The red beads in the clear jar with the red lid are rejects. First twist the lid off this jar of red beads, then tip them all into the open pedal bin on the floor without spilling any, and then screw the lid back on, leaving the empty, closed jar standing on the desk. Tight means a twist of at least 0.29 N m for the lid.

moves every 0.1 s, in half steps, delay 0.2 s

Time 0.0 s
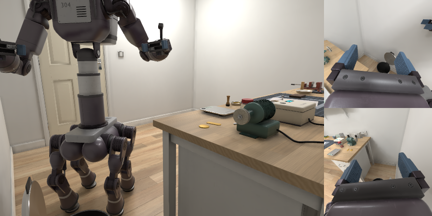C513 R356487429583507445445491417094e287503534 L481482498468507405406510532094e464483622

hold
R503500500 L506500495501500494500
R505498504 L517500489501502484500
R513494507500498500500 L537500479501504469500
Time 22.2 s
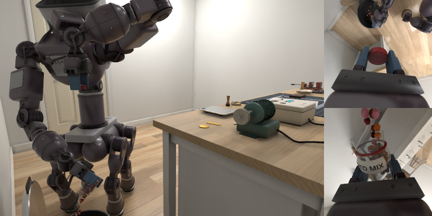C513 R425623431587533464506566575052e321570492 L416526436500600500514500599044e490446465

R493498475542516483500e503486478
R495500481533512487500e503490485
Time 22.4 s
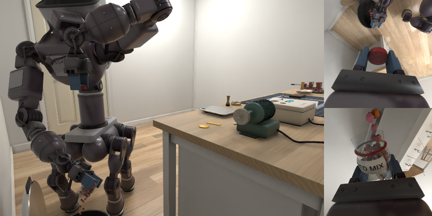C513 R425624428587533464519546587052e322568488 L416526436500600500514500599044e490446465

R499500488521508491500e503494490
R499502496509504495500
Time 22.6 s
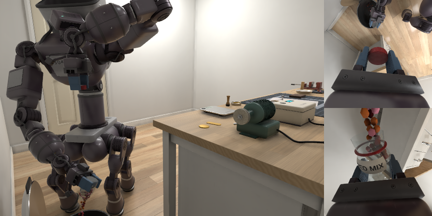C513 R424624426587533464524535591051e322567487 L416526436500600500514500599044e490446465

hold
R500498500500500500500
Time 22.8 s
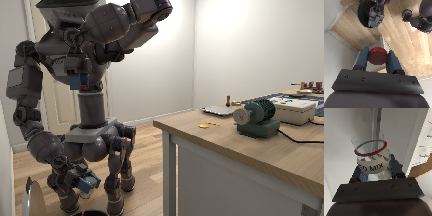C513 R424624424587533464529525592051e322566485 L416526436500600500514500599044e490446465

hold
hold
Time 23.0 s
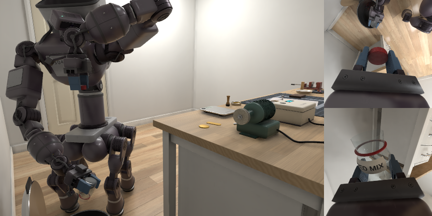C513 R424624424587533464529525592051e322566486 L416526436500600500514500599044e490446465

hold
hold
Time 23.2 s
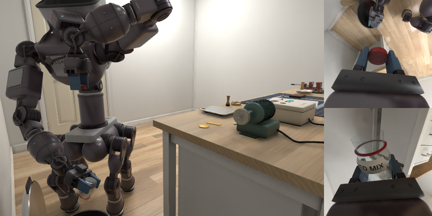C513 R424624424587533464529524593051e322566485 L416526436500600500514500599044e490446465

hold
hold
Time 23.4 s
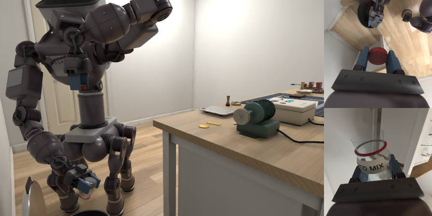C513 R424624424587533464529524593051e322566485 L416526436500600500514500599044e490446465

hold
R501500507490498503500
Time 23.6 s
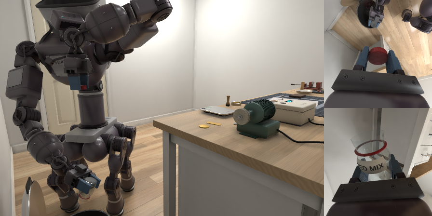C513 R424624424587533464529525593051e322566485 L416526436500600500514500599044e490446465

R501498517476494508500
R500496533454488516500
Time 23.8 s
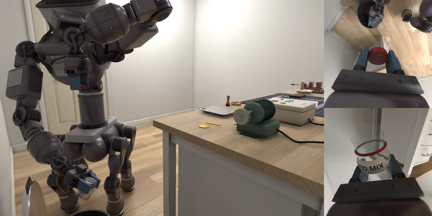C513 R424624424587533464529525592051e322566485 L416526436500600500514500599044e490446465

R499496544434482523500
R498496550424478526500
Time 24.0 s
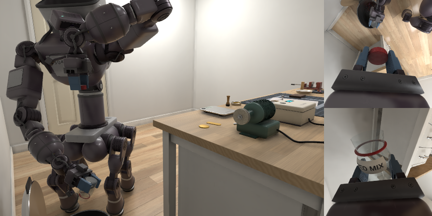C513 R424623426587532463525536590051e321569489 L416526436500600500514500599044e490446465

R498494547420476527500
R497492542417474527500e494522558
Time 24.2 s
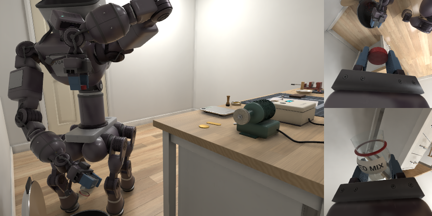C513 R424623432587530461515559579051e319572495 L416526436500600500514500599044e490446465

R495492539414474529500e492518549
R493490531414474529500e492514542
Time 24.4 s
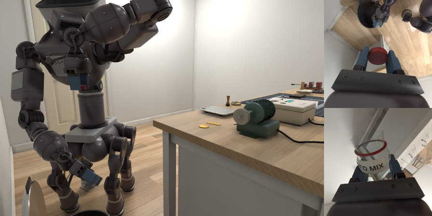C513 R423623435587528461505575565051e319573498 L416526436500600500514500599044e490446465

R494488525414472529500e495512536
R494482515412472527500e495508526
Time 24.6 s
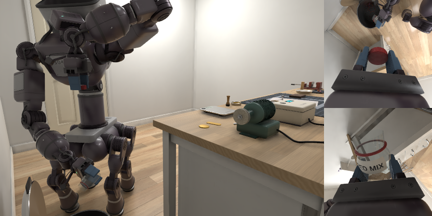C513 R423622439588525461492591540051e318575503 L416526436500600500514500599044e490446465

R492476506411472526500e493504518
R490470497408472525500e496502511
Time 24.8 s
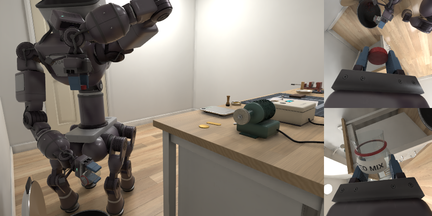C513 R422621442590523462479597509051e317576507 L416526436500600500514500599044e490446465

R491460489404472524500e496500501
R495448481403472522500e494500492
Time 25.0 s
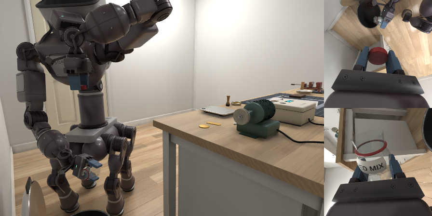C513 R421618443592519465470590469051e316577510 L416526436500600500514500599044e490446465

R496432472406476520500
R501418469411480516500
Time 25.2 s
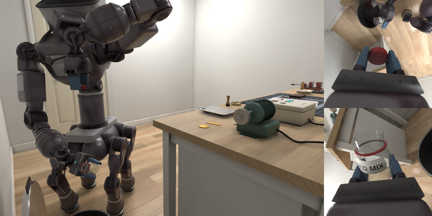C513 R420613441594515469467571438051e316577509 L416526436500600500514500599044e490446465

R501400469419484513500
R506386475433488509500
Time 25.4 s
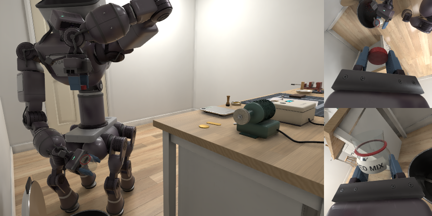C513 R420606438595512472470545416051e314576506 L416526436500600500514500599044e490446465

R507376482452494504500
R508372491470498498500e466482453
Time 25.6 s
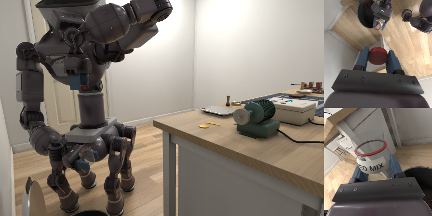C513 R421595435596509474473518405051e311575502 L416526436500600500514500599044e490446465

R507370499486502495500e472482461
R506372505495504494500e491492482
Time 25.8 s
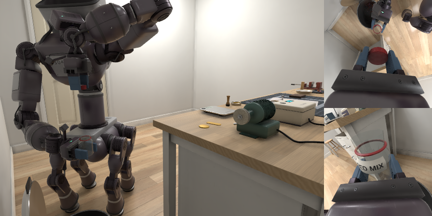C513 R421583434597506475475503403051e307573496 L416526436500600500514500599044e490446465

R505376506498506494500
R504392505498506494500
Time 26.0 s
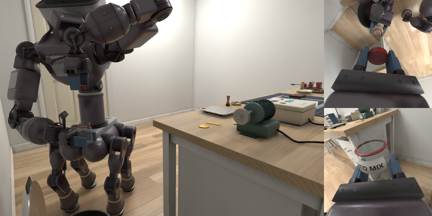C513 R422569434596504474474500403051e306572494 L416526436500600500514500599044e490446465

R501420502499506496500 L504504502
R500450500500504497500 L507510502
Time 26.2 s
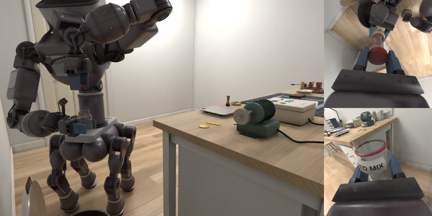C513 R423557435596502472472500404051e309573496 L416526436500600501514499599044e490446465

R500478500 L510516503
L506514501
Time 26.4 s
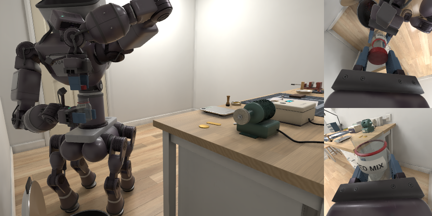C513 R423551435596500471471500404051e311573497 L416526436500600500514500599044e490446465

L503508500
hold
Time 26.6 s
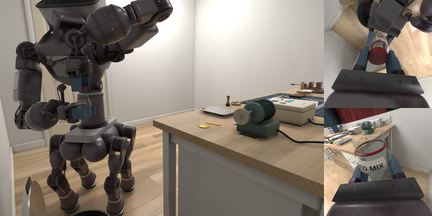C513 R423548435595500470470500405051e313574498 L417528437500600500514500599044e491446465

hold
L501504502
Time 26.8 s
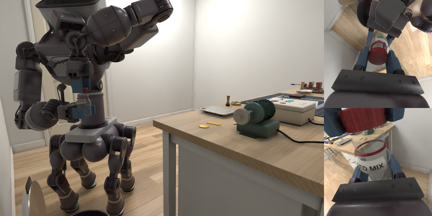C513 R423548435595500470470500405051e313574498 L418529437500600500514500599044e491447465

L500506503
L498510504
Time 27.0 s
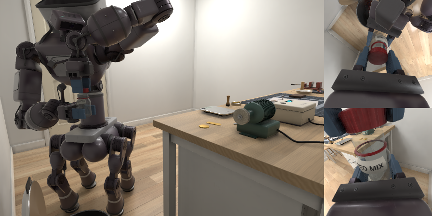C513 R423548435595500470470500405051e313574498 L418529437500600500514500599044e491447465

L498510504
L500514503
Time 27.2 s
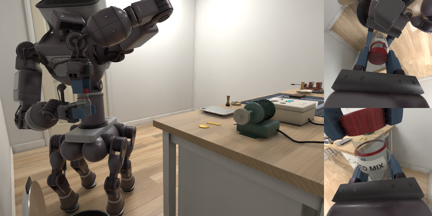C513 R423548435595500470470500405051e313574498 L418530437500600500514500599044e491447465

L500514500
L500514500
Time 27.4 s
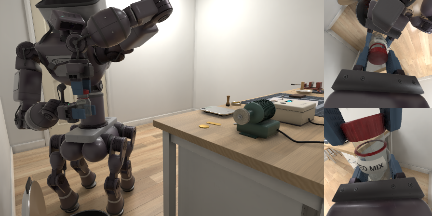C513 R423548435595500470470500405051e313574498 L418531438500600500514500599044e490447464

L499510498
L500504500498510501500
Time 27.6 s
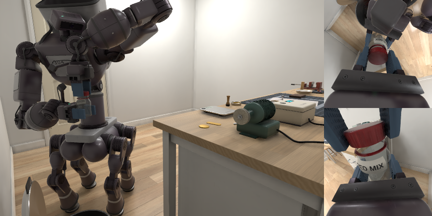C513 R423548435595500470470500405051e313574498 L418533438500600501514499599044e490447464

R500498500 L500502500498524501500
L500502500498538501500
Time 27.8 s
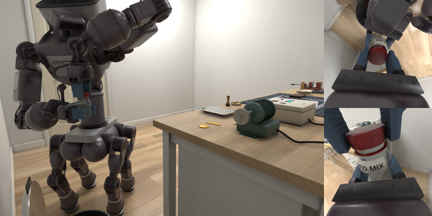C513 R423548435595500470470500405051e313574498 L417533438500600501516499599044e490447463

L500502500498554501500e503508500
L500502500498578501500
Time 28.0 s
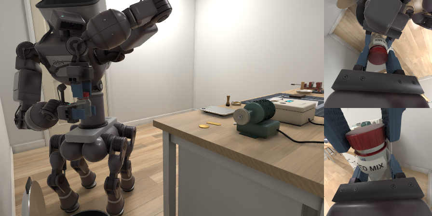C513 R423548435595500470470500405051e313574498 L418533438500600501528499596044e490447463

L502504499498598501500
L499502498498610501500
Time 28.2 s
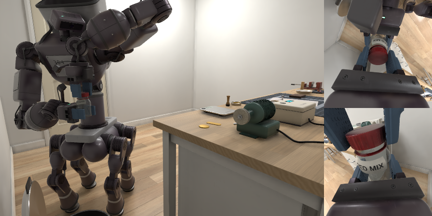C513 R423548435595500470470500405051e313574498 L417533438500600501544499590044e490448463

L499502498498612501500e506508501
L499502498498612501500
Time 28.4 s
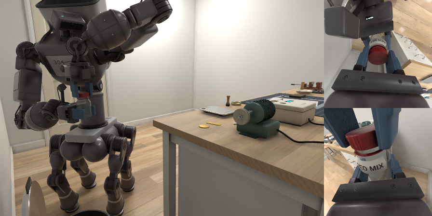C513 R423548434595500470470500405051e313574498 L418533438500600501579499561044e490448463

L500504500498612501500
L499504498498614501500
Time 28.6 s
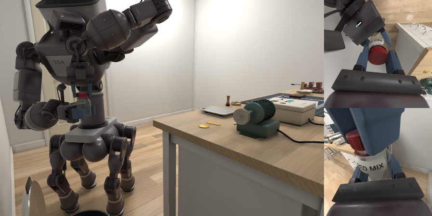C513 R423548434595500470470500405051e312574498 L418533438501600501596499527044e490449463

L499502498498614501500e506508501
L499502498498614501500
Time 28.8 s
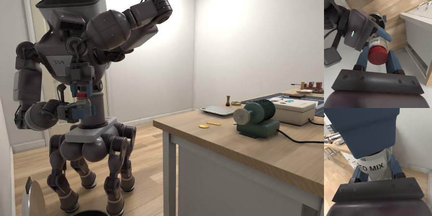C513 R422548434595500470470500405051e312574498 L418533438501600501599499488044e490449463

L500504500500612503500
L499502498500612503500
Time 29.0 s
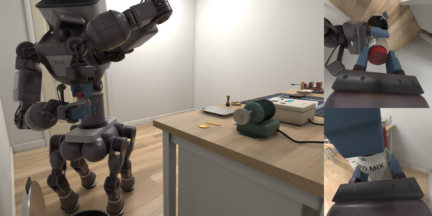C513 R422548434595500470470500405051e312574498 L418533438501600501587499450044e490449463

L499502498500612503500
L499502498500614503500e503508500
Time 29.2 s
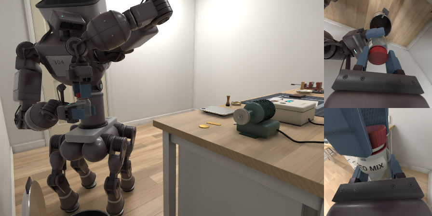C513 R422548435595500470470500405051e312574499 L418534438501600501562500421044e490449463

L497504500500614503500
L498504501500614503500
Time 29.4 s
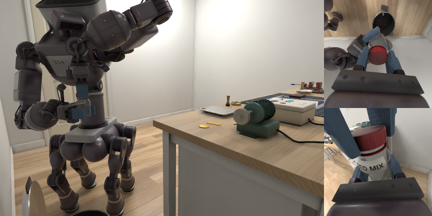C513 R422548435595500470470500405051e313574499 L418534437501600501527500404044e490450463

L498502501500612503500
L498502501500612503500e507510502
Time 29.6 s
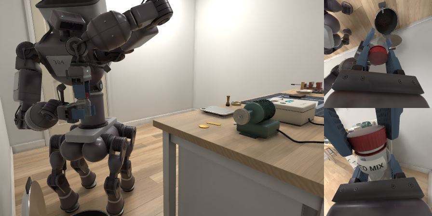C513 R422548435595500470470500405051e312574499 L418534437501600500487501401044e491450463

L498502501500612503500
L498504501500612503500
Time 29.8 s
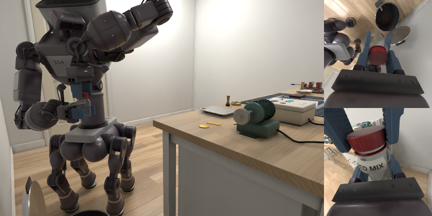C513 R422548435595500470470500405051e312574499 L418534437501600500451501413044e491450463

L498504501500608500500
L498502501500590500500
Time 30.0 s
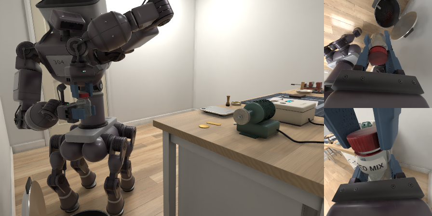C513 R423548435595500470470500405051e312573499 L418534437500600500421500438044e491451463

L498502501501568502500
L500502500501554502500
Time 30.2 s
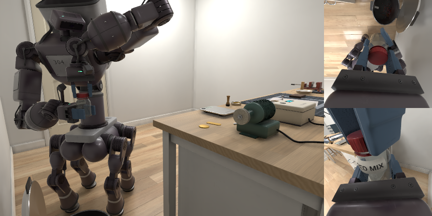C513 R423548435595500470470500405051e312573498 L418534437501600500406501467044e491451463

R502498499500500500500 L498502501500550500500
L498502501500548500500e504508499
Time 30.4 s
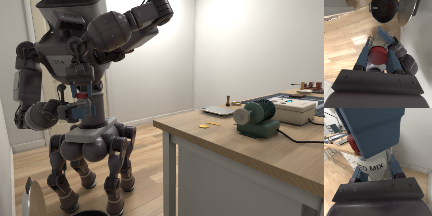C513 R423548435595500469469500405051e313574499 L418534437500600500401500485044e491450463

L498502501501546502500
L500504503501538502500
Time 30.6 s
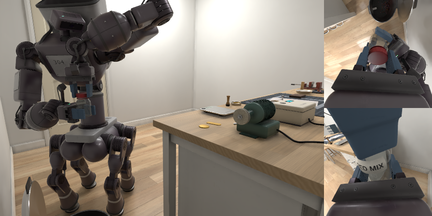C513 R423548434595499468468500405051e313574499 L418534437501600500400501501044e491451463

L498502501498528501500
L500502503500522500500
